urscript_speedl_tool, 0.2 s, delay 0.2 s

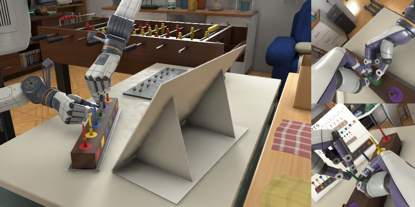R -180 374 825, 94 28 18, 18 0 -98, 0, tips 16 37 124, 16 55 126, 7 45 63, -10 43 56, -22 42 51. L -170 340 825, 2 100 0, 52 -1 86, 0, tips 16 -38 125, 16 -54 126, 6 -45 63, -10 -43 57, -22 -41 51. Base. Camera 448, 0 40 92, 100 0 0

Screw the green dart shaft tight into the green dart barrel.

speedl(in_tool([0.000, 0.000, 0.000, 0.00, 0.00, 0.00]), a=5) # right
rq_move(255) # right
set_thumb([0.000, 0.000, 0.000]) # right
set_index([0.000, 0.000, 0.000]) # right
set_middle([0.000, 0.000, 0.000]) # right
set_ring([0.000, 0.000, 0.000]) # right
set_little([0.000, 0.000, 0.000]) # right
speedl(in_tool([0.002, -0.005, 0.000, -0.01, -0.01, 1.99]), a=5) # left
rq_move(255) # left
set_thumb([0.000, 0.000, 0.000]) # left
set_index([0.004, 0.015, -0.006]) # left
set_middle([0.000, 0.000, 0.000]) # left
set_ring([0.000, 0.000, 0.000]) # left
set_little([0.000, 0.000, 0.000]) # left
set_base([0.000, 0.000, 0.00])
